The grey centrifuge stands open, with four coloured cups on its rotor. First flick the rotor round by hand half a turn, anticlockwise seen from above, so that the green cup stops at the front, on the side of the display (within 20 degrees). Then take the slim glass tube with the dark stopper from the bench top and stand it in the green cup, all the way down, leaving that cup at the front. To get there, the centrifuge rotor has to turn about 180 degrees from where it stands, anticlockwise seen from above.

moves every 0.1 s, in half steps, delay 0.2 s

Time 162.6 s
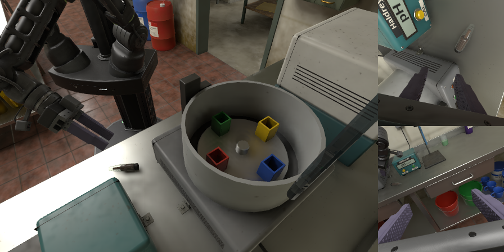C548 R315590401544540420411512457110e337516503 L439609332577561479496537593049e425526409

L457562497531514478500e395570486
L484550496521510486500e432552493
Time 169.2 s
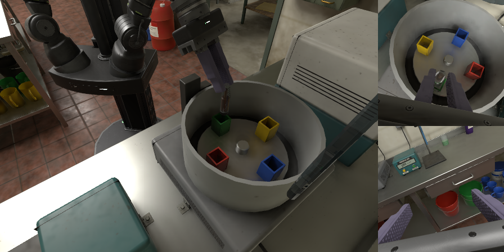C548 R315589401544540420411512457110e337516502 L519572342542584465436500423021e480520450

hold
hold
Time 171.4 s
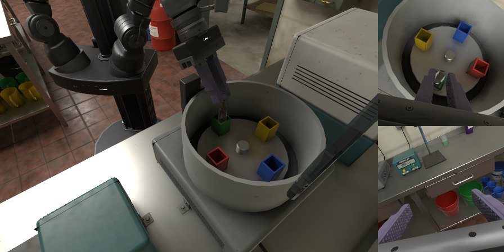C548 R315589401544540420411512457110e337516502 L518579342542584464437499423021e480520450

L499510502
L499510502
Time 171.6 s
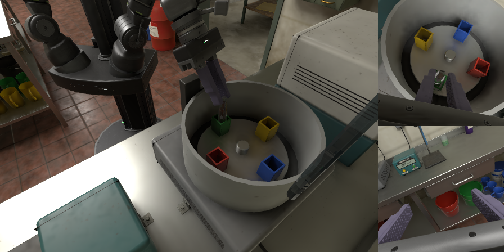C548 R315589401544540420411512457110e337516502 L518581342542584464437499423021e479520450

L499508502
L499508502
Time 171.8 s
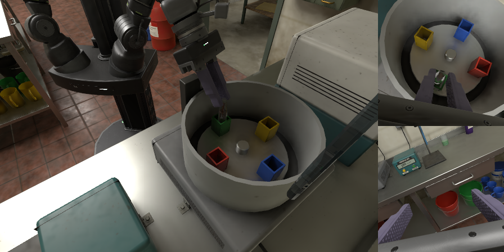C548 R315589401544540420411512457110e337516502 L518582342542584464437499423021e479520450

L498510499
L498510499
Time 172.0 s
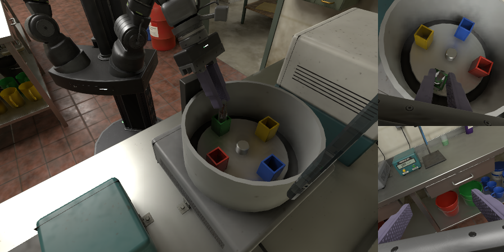C548 R315589401544540420411512457110e337516502 L518583342542584464437499423021e479520450

L497510501
L501510503
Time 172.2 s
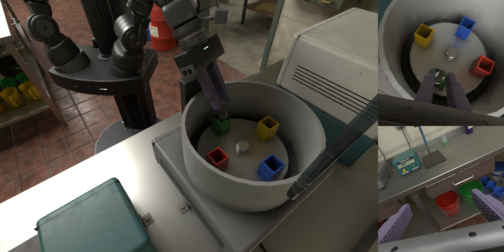C548 R315589401544540420411512457110e337516502 L518584342542584464437499423021e479520449

L502508501
L500508500
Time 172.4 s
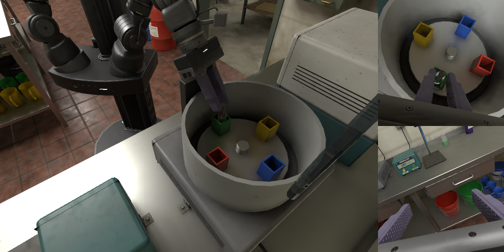C548 R315589401544540420411512457110e337516502 L518586342542584464437499423021e479520449

L497510501
L497510501
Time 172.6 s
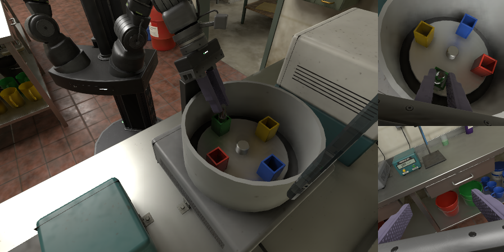C548 R315589401544540420411512457110e337516502 L519587342542584464437499423021e479519449

L499498502
hold
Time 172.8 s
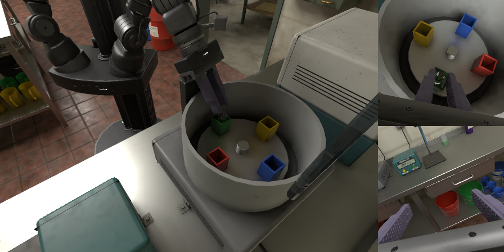C548 R315589401544540420411512457110e337516502 L518587342542583464437499423021e478519449

hold
hold
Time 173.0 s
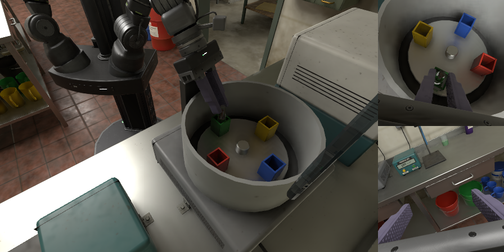C548 R315589401544540420411512457110e337516502 L518587342542583464437499423021e478519449

hold
hold
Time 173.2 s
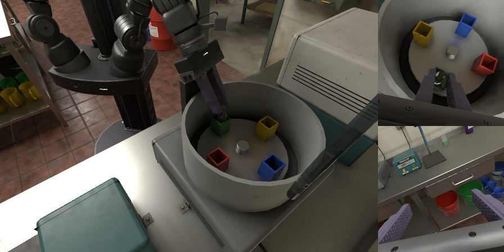C548 R315589401544540420411512457110e337516503 L518587342542584464437499423021e478519449

L499500502500500500515
hold
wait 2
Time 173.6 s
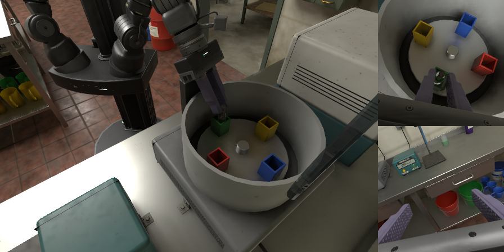C548 R315589401544540420411512457110e337516502 L518587342542584464437499423024e478519449

hold
hold
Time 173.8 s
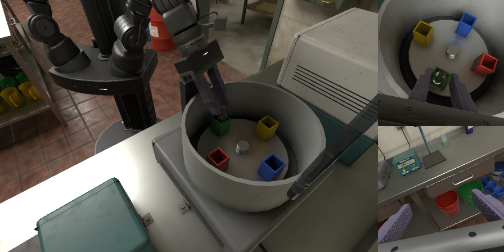C548 R315589401544540420411512457110e337516502 L518587342542584464437499423036e478519449

L497492501
L493476505
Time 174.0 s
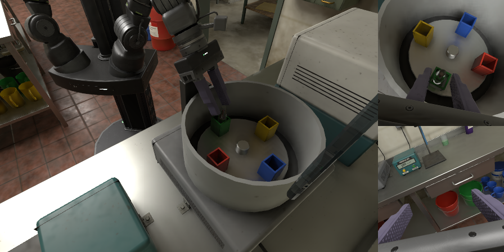C548 R315589401544540420411512457110e337516502 L518587342542584465437499423036e478519449

L489460513
L486450515498500499500
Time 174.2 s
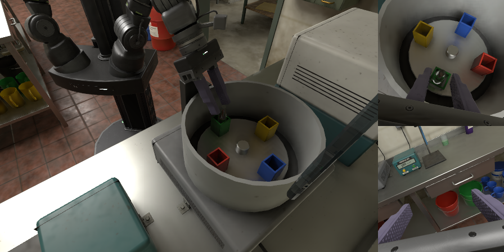C548 R315589401544540420411512457110e337516502 L518585342542584464437499423036e479520450

L485442517494502499500
L480432522485504499500
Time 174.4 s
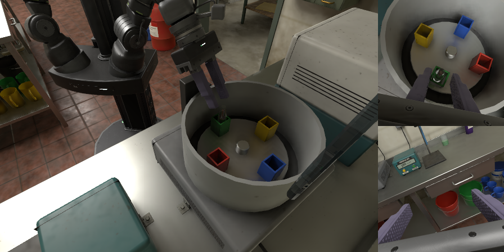C548 R315589401544540420411512457110e337516502 L516579344542583464436498423036e481521453

L480424528478504500500
L482416531474504498500
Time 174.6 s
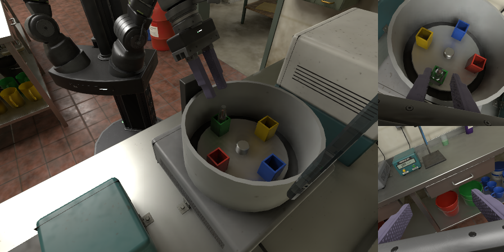C548 R315589401545540420411512457110e337516502 L514572346541581459435494424036e485524459

L481418529476504499500e516524562
L485438522482504500500e505514545
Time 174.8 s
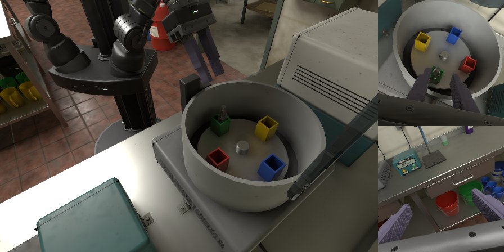C548 R315589401545540420411512457110e337516502 L512563350541576450434487426036e489527466

L489462513489504499500e497506528
L494482504494502499500
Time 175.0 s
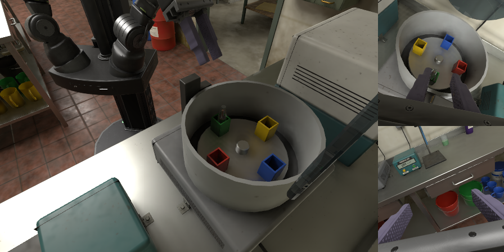C548 R315589401544540420411512457110e337516502 L510555352540572444433482428036e490529471

hold
hold
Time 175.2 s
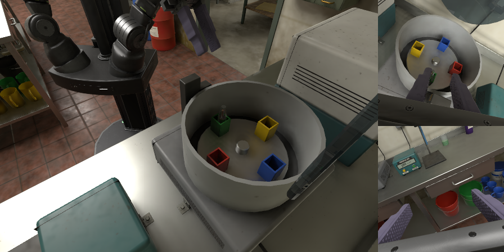C548 R315589401544540420411512457110e337516502 L510553353540571441432480429036e489529473

hold
hold
hold
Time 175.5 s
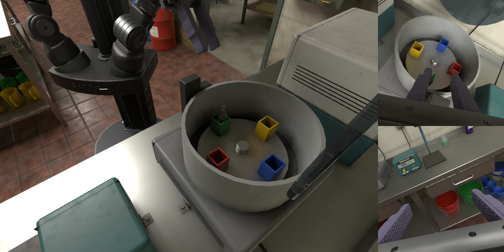C548 R315589401544540420411512457110e337516502 L510553353540570441432480429036e489529473

L499502497
hold
hold
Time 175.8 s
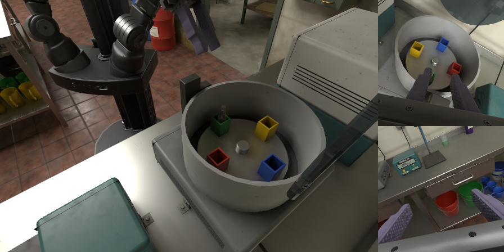C548 R315589401544540420411512457110e337516502 L510553353540571441432480429036e489529473

hold
hold
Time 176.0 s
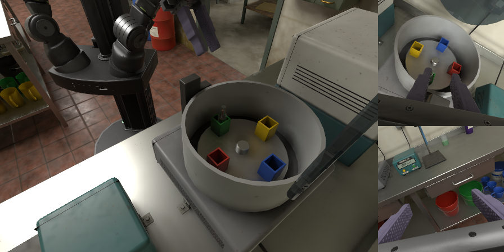C548 R315589401544540420411512457110e337516502 L510554352540571441432480429036e489529473

hold
hold
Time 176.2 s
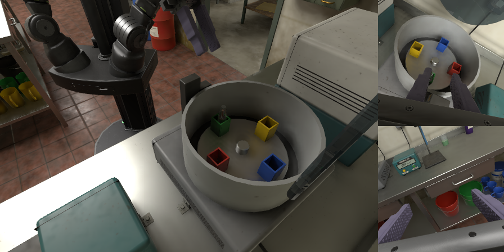C548 R315589401544540420411512457110e337516502 L510554352540571441432480429036e489529473

hold
hold
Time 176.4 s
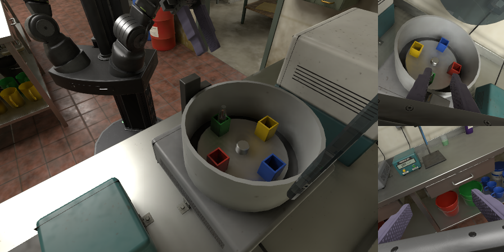C548 R315589401544540420411512457110e337516502 L510554353540571441432480429036e489529473

hold
hold
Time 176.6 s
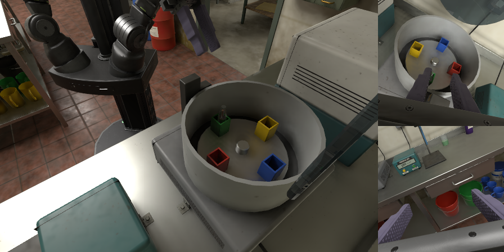C548 R315589401544540420411512457110e337516502 L510554353540571441432480429036e489529473

done
